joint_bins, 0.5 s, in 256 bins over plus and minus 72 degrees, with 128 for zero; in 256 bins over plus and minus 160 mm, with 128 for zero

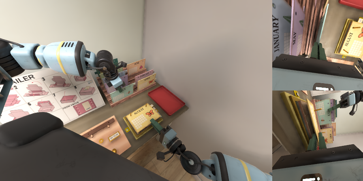R joints 87 38 -108 119 -54 -36 18, 424 24 48, 55 83 -13, 6 12 99, 9. L joints 134 55 -112 113 -93 67 23, 513 261 116, 19 -9 -98, -56 -83 -3, 3. Torso joints 373. Base. Head 22 47. Camera 200 30 514, 63 25 -73, 37 -93 0

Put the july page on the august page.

126 133 128 132 124 128 129 22 132 129 131 128 133 133 127 0 128 128 128 128 128 128
